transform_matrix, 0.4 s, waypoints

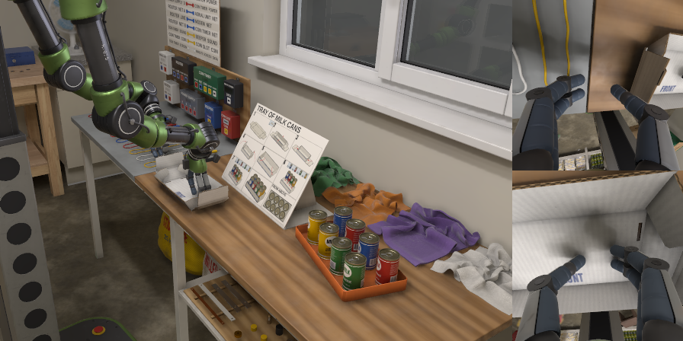R 464 -90 819, 1 -2 -100, -10 -99 2, 35, tips 0 -26 145, 12 26 147, -12 26 147. L 494 189 866, -2 -22 -98, -10 -97 22, 37, tips 0 28 145, 12 -26 147, -12 -26 147. Base. Camera -440 -1438 1638, 59 69 -41, 76 -65 1
right matrix: 0.994 -0.105 0.008 0.464 -0.105 -0.994 -0.018 -0.090 0.010 0.017 -1.000 0.819; gripper: 0.035; thumb: 0.000 -0.026 0.145; index: 0.012 0.026 0.147; middle: -0.012 0.026 0.147
left matrix: 0.995 -0.097 -0.024 0.494 -0.100 -0.971 -0.217 0.189 -0.002 0.218 -0.976 0.866; gripper: 0.037; thumb: 0.000 0.028 0.145; index: 0.012 -0.026 0.147; middle: -0.012 -0.026 0.147
base: 0.000 0.000 0.000

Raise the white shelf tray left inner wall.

right matrix: 0.994 -0.105 -0.006 0.458 -0.105 -0.993 -0.047 -0.086 -0.001 0.047 -0.999 0.829; gripper: 0.110; thumb: 0.000 -0.082 0.138; index: 0.012 0.052 0.147; middle: -0.012 0.056 0.146
left matrix: 0.995 -0.099 -0.026 0.496 -0.102 -0.971 -0.216 0.184 -0.004 0.218 -0.976 0.865; gripper: 0.028; thumb: 0.000 0.024 0.145; index: 0.012 -0.021 0.147; middle: -0.012 -0.021 0.147
